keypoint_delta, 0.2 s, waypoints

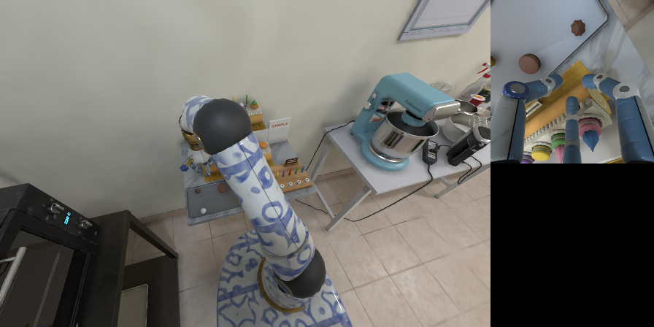R -172 631 473, 1 100 -1, -53 1 85, 29, tips 0 -23 147, 19 12 147, -20 11 147. Base. Head -14 51. Camera 723, 0 78 63, 100 0 0

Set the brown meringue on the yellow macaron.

R480520480492500501508500499i500500500m500500500 B500500500 E501500
